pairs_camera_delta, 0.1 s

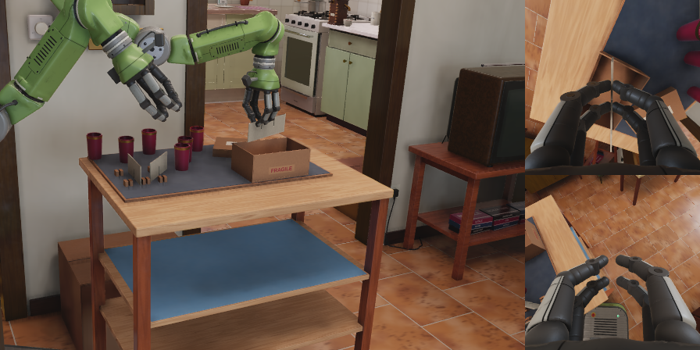R -196 -138 1341, 59 76 28, -3 37 -93, 10, tips 18 -13 147, 18 13 146, -18 13 146, -18 -13 146. L -8 -152 1796, -7 95 32, -81 -24 53, 0, tips 18 5 145, 18 -7 146, -18 -7 145, -18 5 145. Base. Camera 618, 6 -94 -33

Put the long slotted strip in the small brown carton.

R: position x=+0 y=+0 z=+0 grip=+1 thumb thumb_x=+0 thumb_y=+0 thumb_z=-1 index index_x=+0 index_y=+0 index_z=+0 middle middle_x=+0 middle_y=+0 middle_z=+1 ring ring_x=+0 ring_y=+0 ring_z=+1 | L: position x=+12 y=+6 z=+6 rotation rx=+0.4 ry=+2.4 rz=+0.2 thumb thumb_x=+0 thumb_y=-22 thumb_z=-14 index index_x=+0 index_y=+34 index_z=-22 middle middle_x=+0 middle_y=+33 middle_z=-22 ring ring_x=+0 ring_y=-31 ring_z=-21 | base forward=+0 left=+0 turn_left=+0.0
